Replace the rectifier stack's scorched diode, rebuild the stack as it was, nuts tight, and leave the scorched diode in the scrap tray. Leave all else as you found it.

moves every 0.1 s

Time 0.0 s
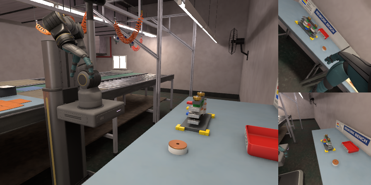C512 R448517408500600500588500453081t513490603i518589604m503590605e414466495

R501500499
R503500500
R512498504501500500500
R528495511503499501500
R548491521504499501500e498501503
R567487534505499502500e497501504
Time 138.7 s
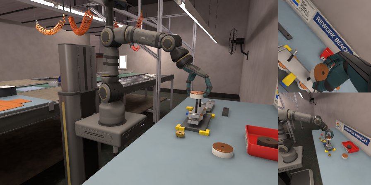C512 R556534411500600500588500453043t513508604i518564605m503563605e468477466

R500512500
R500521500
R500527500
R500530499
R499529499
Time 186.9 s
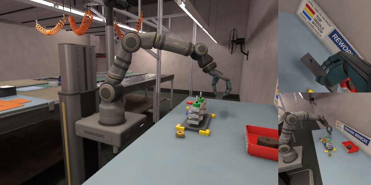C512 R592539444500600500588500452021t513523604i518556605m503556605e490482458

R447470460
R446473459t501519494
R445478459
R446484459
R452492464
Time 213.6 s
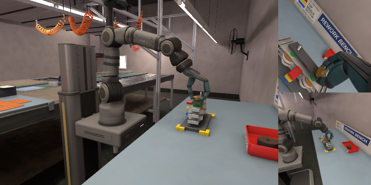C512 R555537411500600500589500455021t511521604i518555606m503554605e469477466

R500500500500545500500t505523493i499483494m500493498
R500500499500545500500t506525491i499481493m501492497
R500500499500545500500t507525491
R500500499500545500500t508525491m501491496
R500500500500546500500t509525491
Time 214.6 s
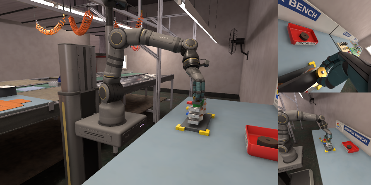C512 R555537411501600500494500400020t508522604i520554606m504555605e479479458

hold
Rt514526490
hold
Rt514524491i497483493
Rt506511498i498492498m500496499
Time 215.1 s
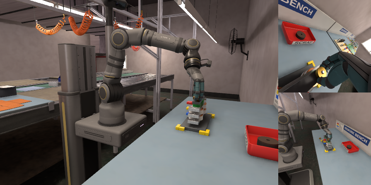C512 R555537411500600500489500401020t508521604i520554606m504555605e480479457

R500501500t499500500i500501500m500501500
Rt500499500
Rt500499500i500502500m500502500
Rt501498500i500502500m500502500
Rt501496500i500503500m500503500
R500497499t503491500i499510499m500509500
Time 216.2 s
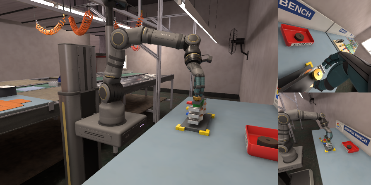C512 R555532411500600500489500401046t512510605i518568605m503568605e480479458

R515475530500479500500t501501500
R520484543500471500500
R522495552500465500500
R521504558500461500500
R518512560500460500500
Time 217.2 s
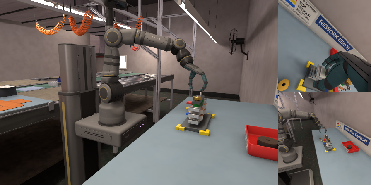C512 R568536450500600499571500430045t513510605i518568605m503568605e470477470

R501549541501474500500
R499553532501479499500
R499550521501486500500
R499541512
R500527505
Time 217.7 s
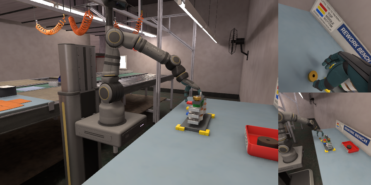C512 R568555463500600500588500452045t513510605i518568605m503568605e472477469

R500515501
hold
hold
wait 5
R500499498
hold
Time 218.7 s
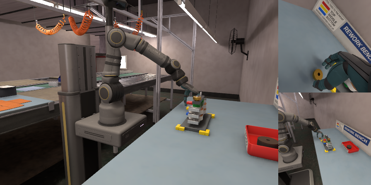C512 R568559464500600500588500453045t513510605i518568605m503568605e473477468

hold
hold
R500506499i500499500m500499500
R500512499t500505500i500495500m500495500
R500514499
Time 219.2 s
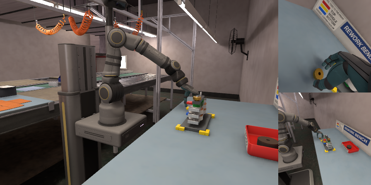C512 R568561463500600500588500453040t513513605i518565605m503565605e474478467

R500512499t500505500i500495500m500495500
R500507499t500505500i500495500m500495500
Rt500505500i500495500m500495500
Rt500505500i500495500m500495500
Rt500505500i500495500m500494500
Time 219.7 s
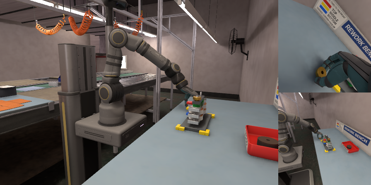C512 R568563463500600500588500453026t513519605i518558605m503558605e476478466

Rt500501500i500495500m500495500
Ri500501500
Rt500508498i500497499m500499499
Rt501514496i500494498m500498498
Rt501515496i499492498
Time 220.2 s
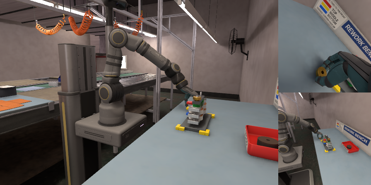C512 R568563463500600500588500453023t513521604i518557605m503556605e476478466

Rt501513497m500496498
Rm501495498
hold
R500495499i500491498
R500487499
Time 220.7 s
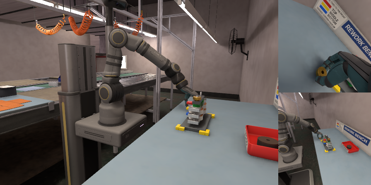C512 R568563463500600500588500453023t513521604i518557605m504556605e475478466

R499472496t500513497
R498457491500500499500
R496445483
R493441473
R492443462500500499500
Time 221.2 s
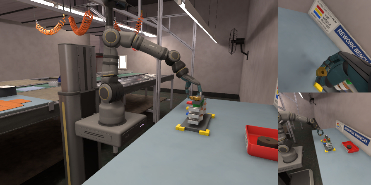C512 R567545458501600500588500453022t512521604i518557605m504556605e467477471

R492449452
R495457445500500498500t502514497
R498466440
R501477444
R503489453500500499500
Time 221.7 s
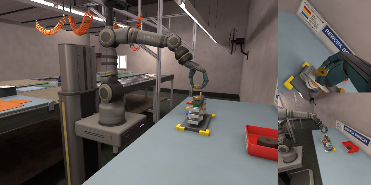C512 R565530437502600501588498453022t513521605i518557605m504556605e465477471

R503498468
R502502482
hold
hold
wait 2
R501500499
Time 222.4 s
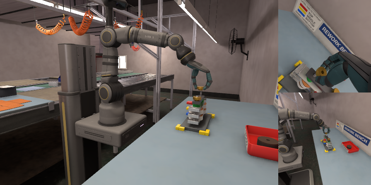C512 R566531431503600500588498453022t513521605i518557605m504556605e467477468

R502501498502500500500
R502503498503500500500
R501505498
R500507499
R500508499
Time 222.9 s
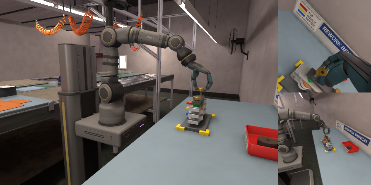C512 R566532431503600503588499453022t513522605i518557605m504556605e468477468

R500508499
R500507499
R500507500
R500507500
R500506500
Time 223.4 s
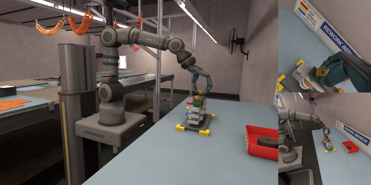C512 R566535431503600503588499453022t513522605i518557605m504556605e468477467

R500504499
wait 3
R500500499t500507499i500495499m500497500
R501500499t499500500i500499500m500499500
R502500498t500499500i500501500m500501500
R503500498t500499500i500502500m500502500
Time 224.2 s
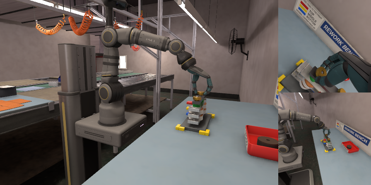C512 R566536431503600503588499453025t513520605i518558606m504557605e468477467

R504500497t500499500i500503500m500503500
R505500497t500498500i500503500m500503500
R506500497498500501500t500493499i500507500m500508500
R508499497497500503500t500492499i499507500m500508500
R513499502t499493499
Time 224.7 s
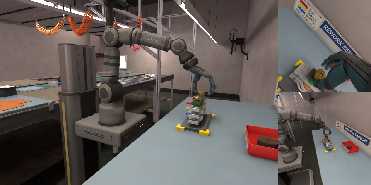C512 R568536430501600501588499453043t513510605i518566606m504566605e470477466

R519499507
R524500504
R526500496
R520500484t500504500
R511500475t499506500
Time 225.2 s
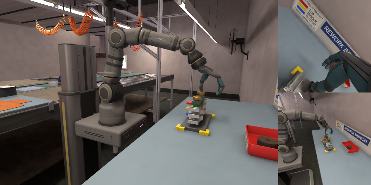C512 R577536429500600501588500453051t516504604i517567606m504568605e477478461

R497500472t497508500
R485500474t494508500
R475501485t491504500
R471501499t491499500
R477501514t494496500
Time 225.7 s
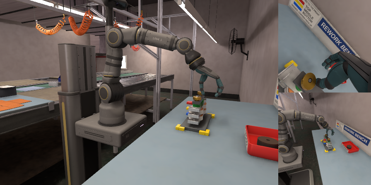C512 R570536423500600500588500452039t510516604i517567606m504568605e475478462

R488500524t497495500
R504500525t501496501
R516500522t505497501
R524500510t507499501
R527500499500500500500t509503501
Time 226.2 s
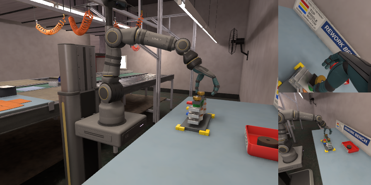C512 R573536431500600500588500453051t511504605i517567606m504568605e473478464

R522501484t507508500
R513501475t503510500
R498500471t500509499
R486500474t496507499
R476500486t495502500
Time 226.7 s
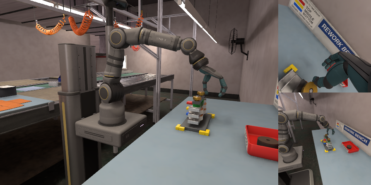C512 R575536423500600500588500453037t518517604i517567606m504568605e478479460

R472501500t493498500
R478501514t494495501
R488501523t496491501
R503501526t499490501
R515500523t503491501
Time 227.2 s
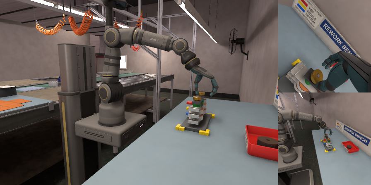C512 R569536429500600500588500453045t505510604i517567606m504568605e472477465

R524500512t507495501
R527500498t509501501
R522500484t508506500
R513501475t504509500
R498500472t500510500
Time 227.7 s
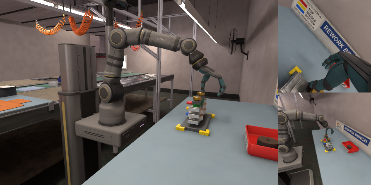C512 R577536428500600500588500453050t519505604i517567606m504568605e478478460

R486500474t496509500
R475501485t493505500
R472501498t491500500
R477501513t492495500
R488501523t495491500
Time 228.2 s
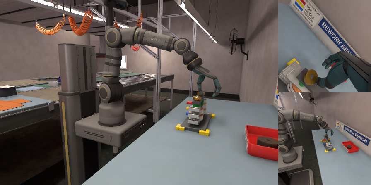C512 R569536424500600500588500453036t510519603i517567606m504568605e473478463

R503501526t498490500
R515501523t502491501
R524500512t506495501
R527500499t509500501
R522500484t508506501
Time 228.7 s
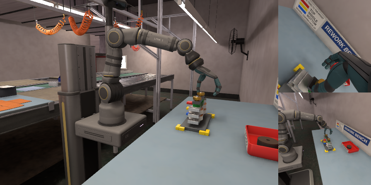C512 R575536431500600500588500453053t513501604i517567606m504568605e475478463

R513501475t504509501
R499500471t500511500
R486500474t495510500
R475501484t492506500
R471501498t490500500
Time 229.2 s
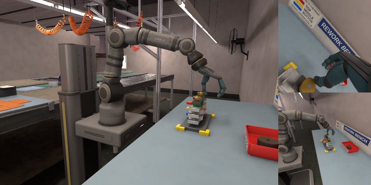C512 R573536422500600500588500452036t516519604i517567606m504568605e477478460

R478501514t492496500
R487501523t495493500
R491500523t499492500
R491500517500497501500t502494500
R492500510500481501500t505496501
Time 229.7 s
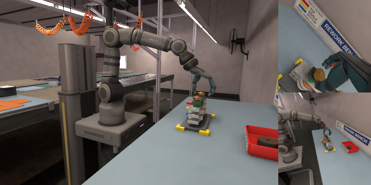C512 R567537430500600500589500454044t509511604i517567606m504568605e470477466

R495500503500463501500t504499501
R498500500500445500500
R500499499500435499500t502501500
R501498498500428499500t501501500
R502498499501426498500e536511456
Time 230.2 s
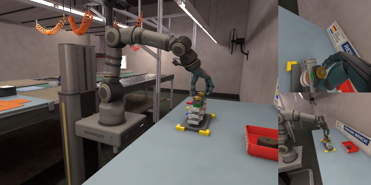C512 R566537431498600499596502528044t512511605i517567606m504568605e474478461

R502499499501438498500
R501499498501461498500
hold
R499500499500494500500
hold
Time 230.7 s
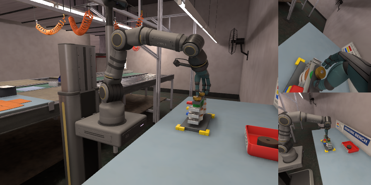C512 R566537430500600500574500567044t512511605i517567606m504568605e482481451

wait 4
R500500500
R500500501
hold
hold
hold
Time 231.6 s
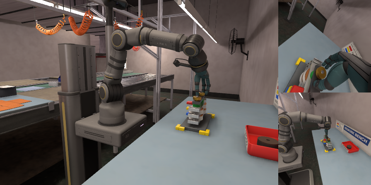C512 R566537431500600500574500567044t512511605i517567606m504568605e482481451

hold
R499500501
R499500503
R501500507
R504500512
R506500518
